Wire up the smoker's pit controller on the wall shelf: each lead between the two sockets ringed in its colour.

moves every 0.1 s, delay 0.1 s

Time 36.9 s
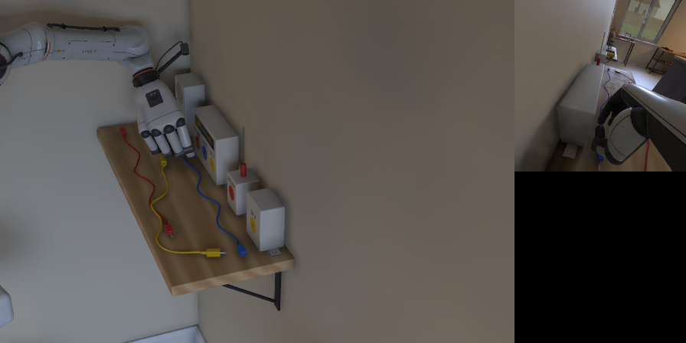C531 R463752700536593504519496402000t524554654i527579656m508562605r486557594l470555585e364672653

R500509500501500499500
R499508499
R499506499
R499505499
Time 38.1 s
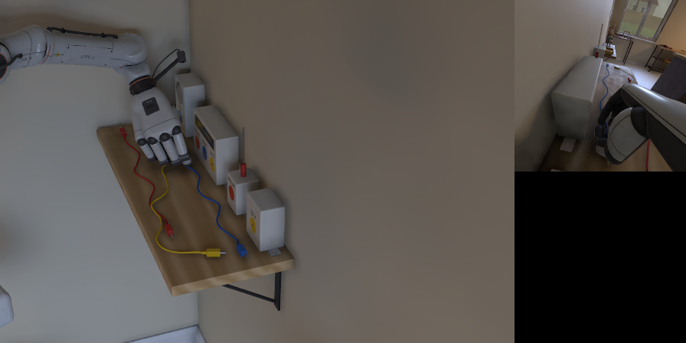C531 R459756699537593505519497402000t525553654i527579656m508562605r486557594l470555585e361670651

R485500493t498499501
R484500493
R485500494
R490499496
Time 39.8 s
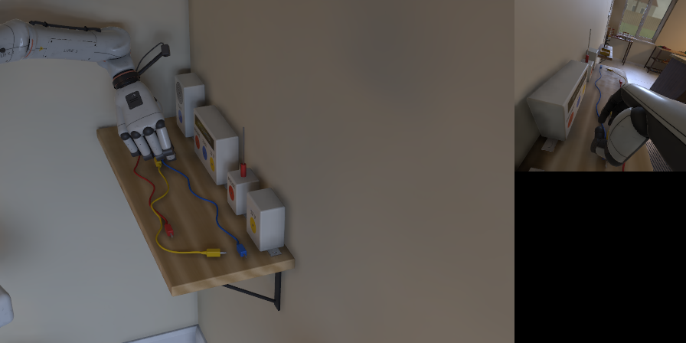C531 R451750696537593505522497403005t524547654i526586656m508562605r486557594l470555585e355665644

R497496496500485500500
R496496495500483500500
R496496494501482500500
R496496495501481500500m501500500
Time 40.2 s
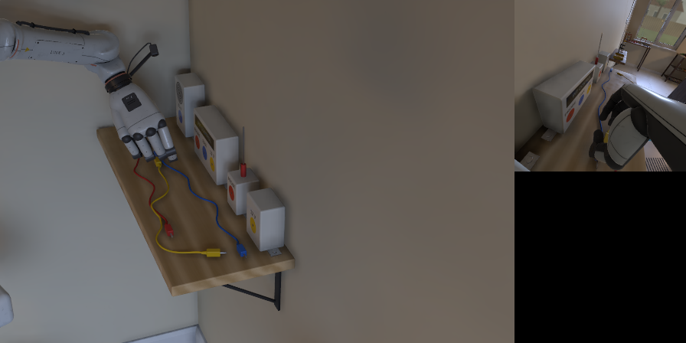C531 R450749695535593513544497410012t524543654i525590656m508562605r486557594l470555585e348661635

R496495495500481500500
R496496495500482500500
R496496494500482500500
R496496494500482500500
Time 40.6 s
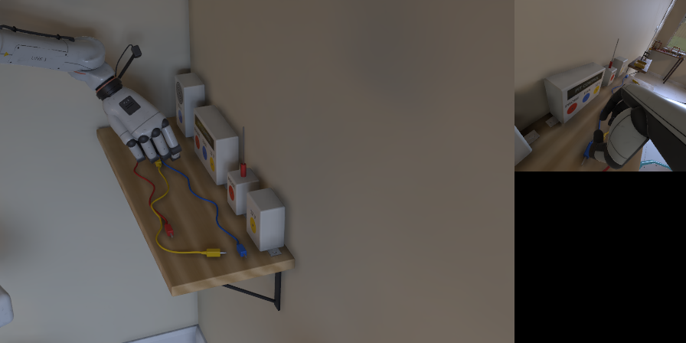C531 R449748693529593523568497426012t524543654i525591656m509562605r486557594l470555585e340658624

R496496495501482500500
R496496495501482500500
R496495496500482500500
R497496496500483500500
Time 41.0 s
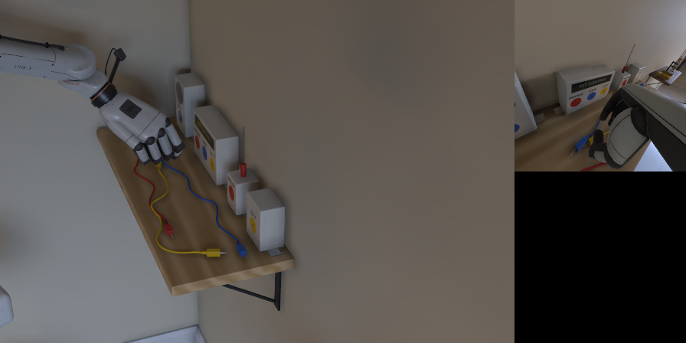C531 R447747692522593530585497448012t524543654i525591656m509562605r486557594l470555585e333656615

R497497496501484500500
R498497497501488500500
R499497497500492500500
hold
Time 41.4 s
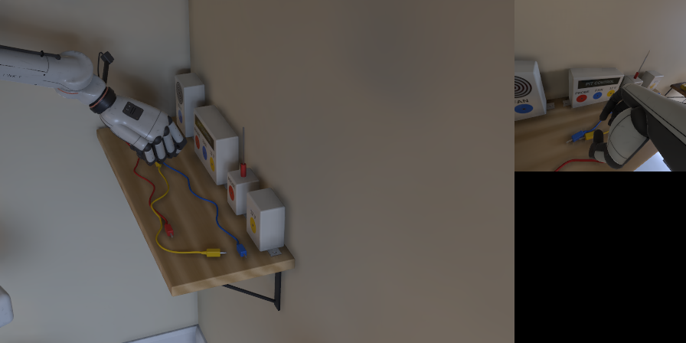C531 R445746691514593534595497468012t524543654i525591656m509562605r486557594l470555585e328656611

hold
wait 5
R500500500
hold
hold
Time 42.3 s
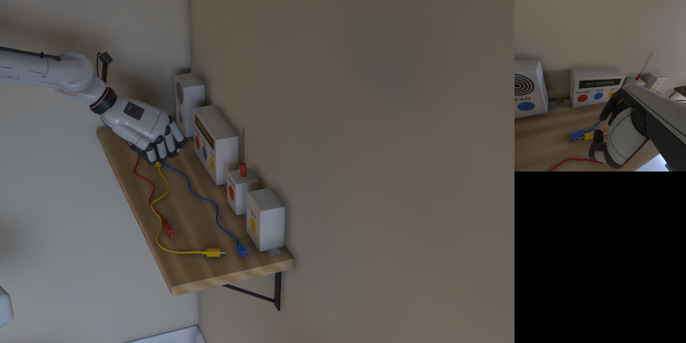C531 R445746691514593534595497469012t524543654i525591656m509562605r486557594l470555585e329656612

hold
R500501502500497500500
R500502506501494500500
R499505510501490500500
R499507513500486500500
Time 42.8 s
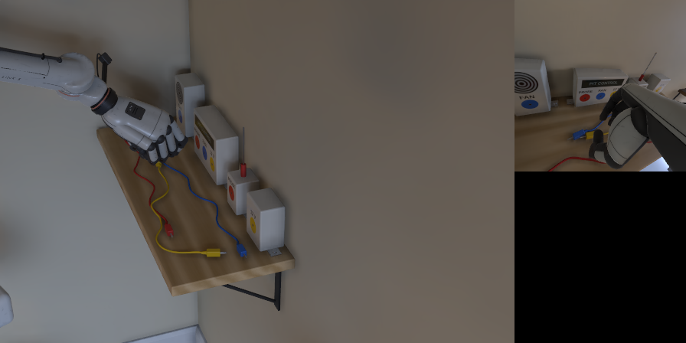C531 R445746693512593536597497475012t524543654i525591656m509562605r486557594l470555585e329656612

R500507515500484500500
R500506516501483500500
R500506514501484500500
R500507512501487500500
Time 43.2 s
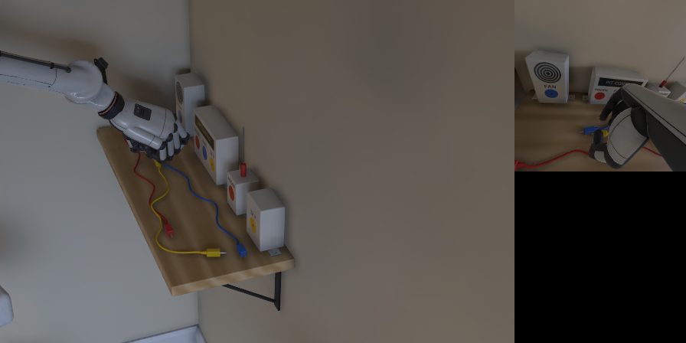C531 R444750700502593537600498500012t524543654i525591656m509562605r486557594l470555585e333656615

R501507508502492499500
R501508504502496499500
R499508501501498500500
R499508500
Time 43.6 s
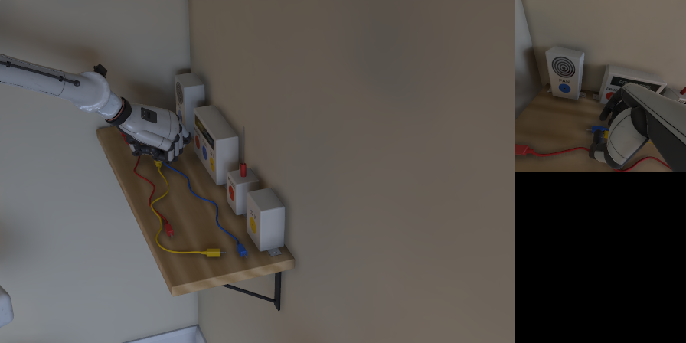C531 R444754703499593538599497511012t524543654i525591656m509562605r486557594l470555585e335657617

R499507499
R500504499
R500501499
Rt500500501
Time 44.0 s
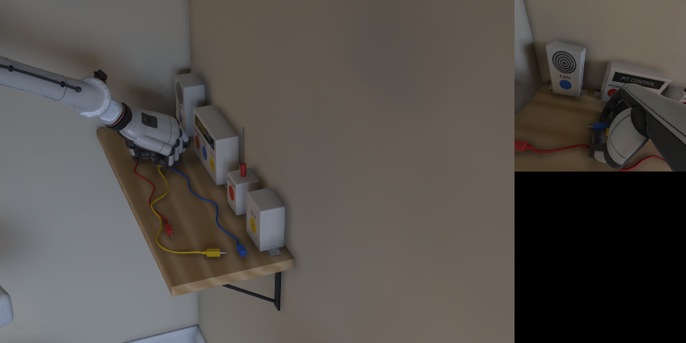C531 R444756703498592538599497511012t525543654i525591656m509562605r486557594l470555585e336657617

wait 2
Rt499504500i500495500
hold
Ri501495500
Rt500502500i501495500
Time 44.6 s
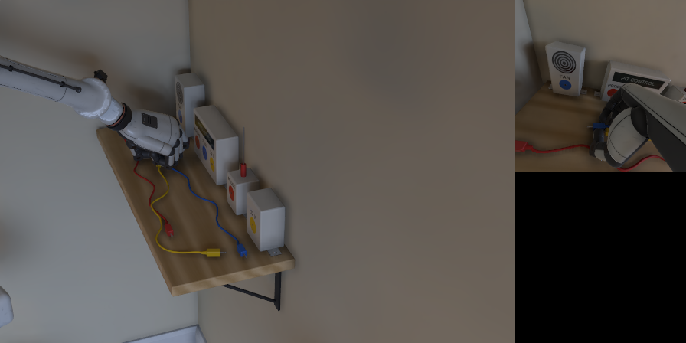C531 R444756703498592538599497511007t525546654i525587657m509562605r486557594l470555585e336657617

Rt500502501i501495500
Rt500503501i500495500
Rt500499501i500499500
R500501500t500501499i500498498m500500499r500500499l500500499
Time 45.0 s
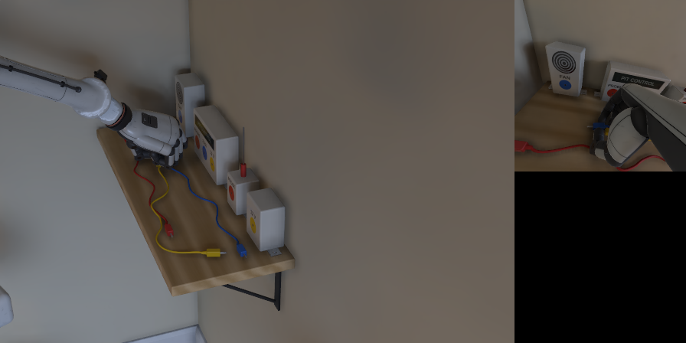C531 R444756703498592538599497511003t525548655i526582657m509562605r486557594l470555585e336657617

Rt500504498i501495497m500500496r500500496l501500496
Rt500506497i501493496m500500495r500500496l501501496
Ri501495498m500500495r500500496l501501496
Rt500506499i501495499m500500495r500500496l501501496
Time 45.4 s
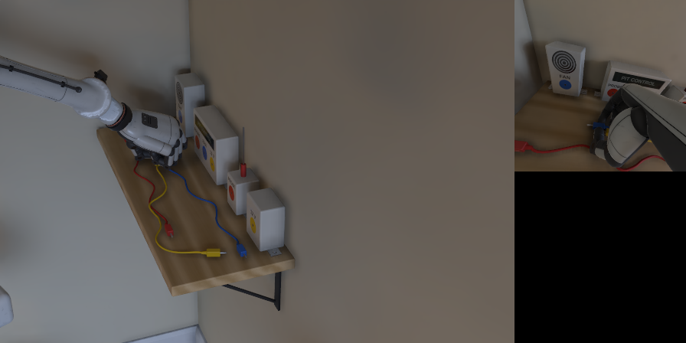C531 R444756703498592538599497511000t525549653i526579655m509562600r486557589l470556580e336657617

Rt500503500i500498500m500500496r500501496
Rt500502500m500500496r500501496l501501497
Rt500503499m500500496r500501496l500501497
Rt500504498i501496498m500500496r500501496l500501497
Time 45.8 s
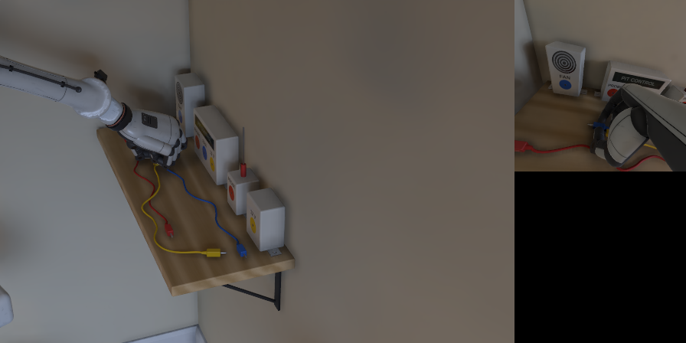C531 R444756703498592538599497511000t525549654i526580656m509562594r486558584l470558576e336657617

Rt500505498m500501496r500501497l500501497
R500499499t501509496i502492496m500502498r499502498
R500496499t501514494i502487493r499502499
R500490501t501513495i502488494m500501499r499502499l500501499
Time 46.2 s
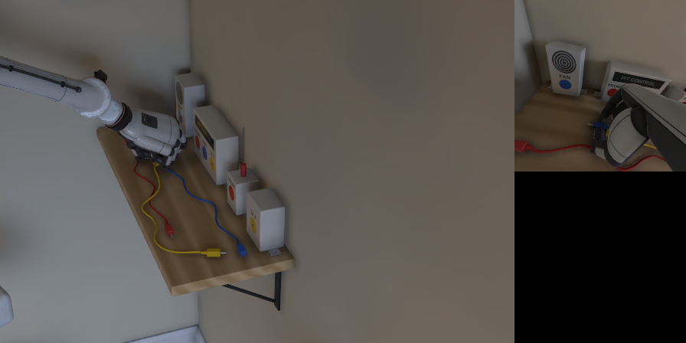C531 R444756703498592538599497511000t525550653i526579656m509564591r486559581l469559573e336657617

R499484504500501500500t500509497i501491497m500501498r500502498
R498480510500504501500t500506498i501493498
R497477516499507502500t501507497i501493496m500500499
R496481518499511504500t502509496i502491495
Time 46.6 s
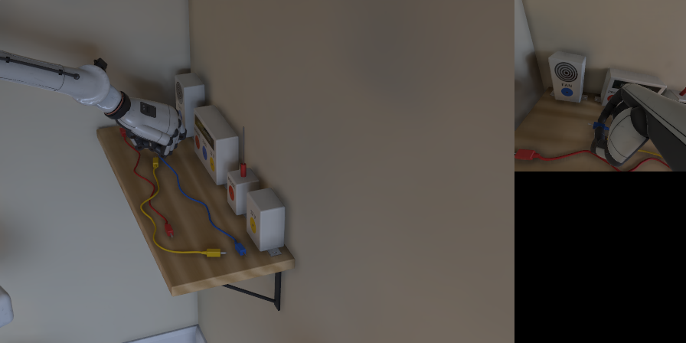C531 R443749706499592538600498507000t524550654i526579657m509565589r486561579l469560572e334657616

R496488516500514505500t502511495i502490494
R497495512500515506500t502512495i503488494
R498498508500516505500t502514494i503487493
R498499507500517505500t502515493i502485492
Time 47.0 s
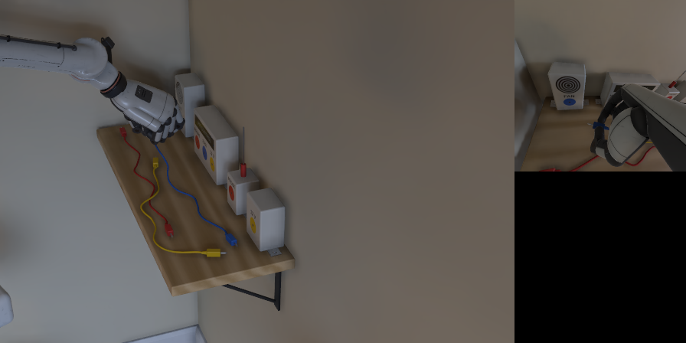C531 R442744713501593538598507482000t525551654i528579657m509564589r486561579l469560572e337657620

R498499508501517506500
R498500508501516506500
R498500507501516506500
R498500507502517505500
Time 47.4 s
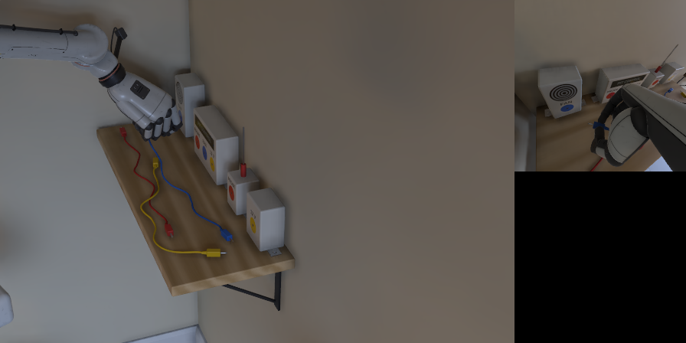C531 R441744716502592539589516457000t524551654i526579657m509564589r486561579l469560572e342658626

R498500507503517505500
R497500507503516505500
R498499507503516505500
R498499507503516505500
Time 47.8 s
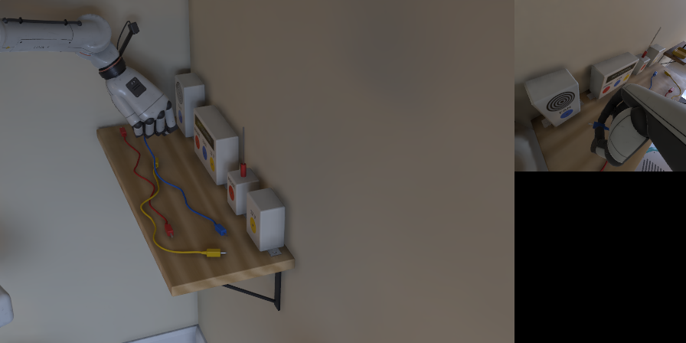C531 R440744720506591542573524436000t524551654i526579657m509564589r486561579l469560572e345659632

R498500507503516505500
R498500507504516505500
R498500507504516504500
R497500507504516503500
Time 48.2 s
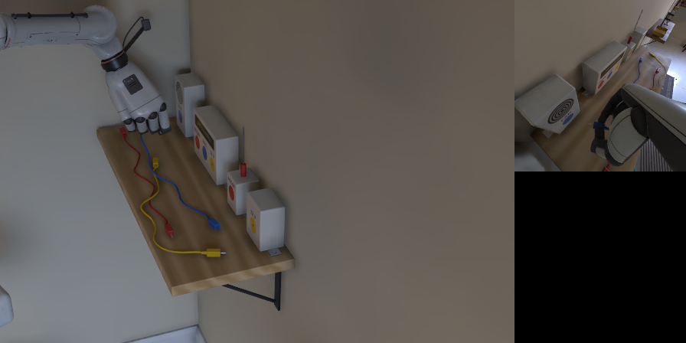C531 R440744723511589544553532422000t524551654i526579657m509564589r486561579l469560572e349662637

R497500509505517503500
R498502511505516503500
R498504513505515503500
R500505514505512502500
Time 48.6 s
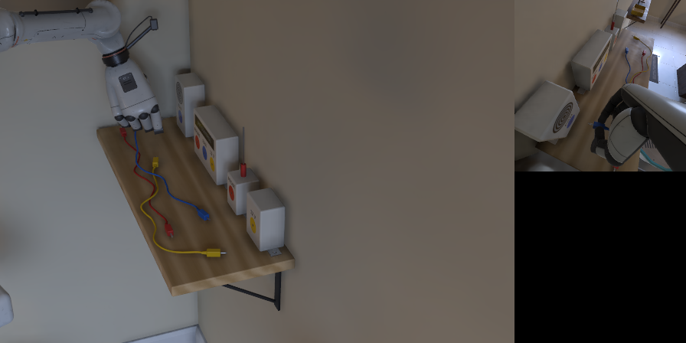C531 R439745729519586547530540414000t524551654i526579657m509564589r486561579l469560572e352664643

R503505512503508501500
R504503508502505501500
R504501503
R503499500
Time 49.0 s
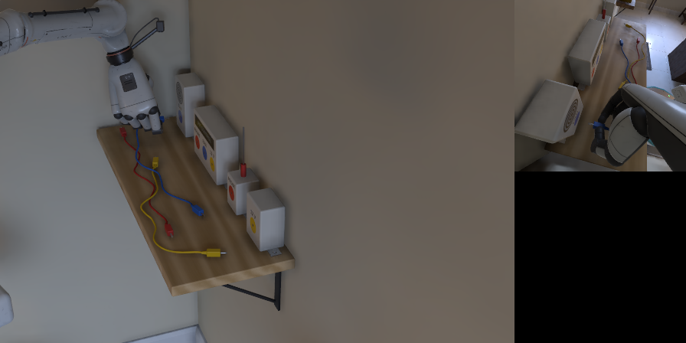C531 R440747733522585548522543413000t524551654i526579657m509564589r486561579l469560572e355667648

Rt503513493i503487492
Rt502509496i502491495l500500499
Rt502506497i501494497
hold
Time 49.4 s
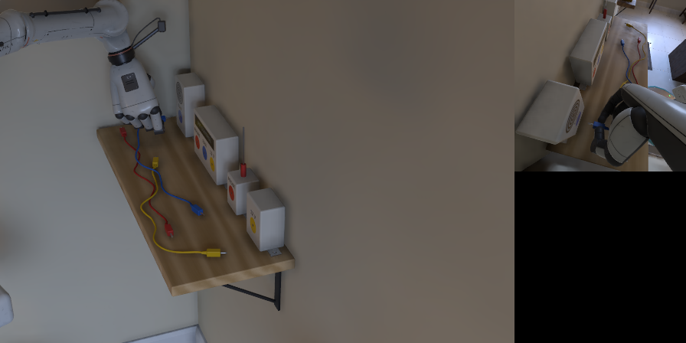C531 R441747733522585548522544413000t525550654i526579657m509564589r486561579l468560572e355667648

Rl501500500
hold
R500499499
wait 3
R500498498
hold
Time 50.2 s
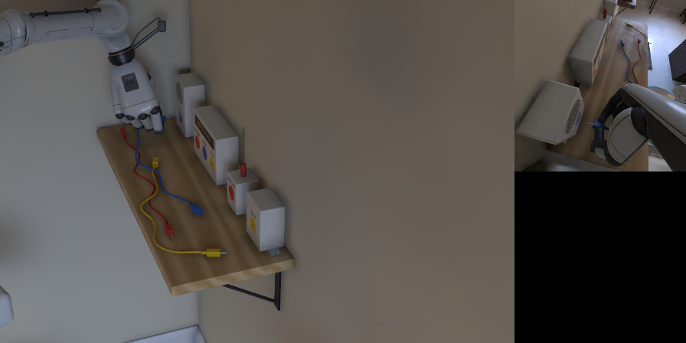C531 R441747733522585548522544413000t525550654i526579657m509564589r486561579l469560571e355667647

hold
hold
R503500498
R506500498
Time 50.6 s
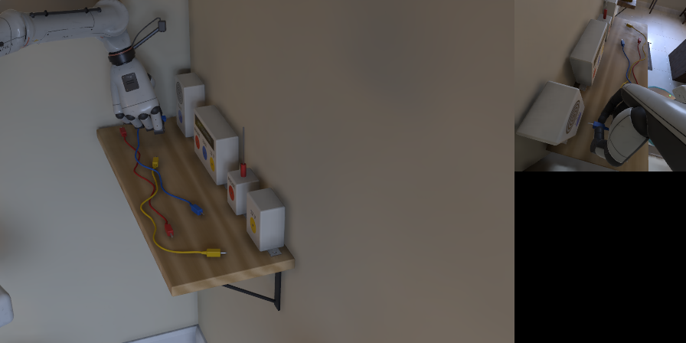C531 R441747733522585548522544413000t525550654i526579657m509564589r486561579l469560571e355667648

R506499499
R505499500
R505499501
R505499501
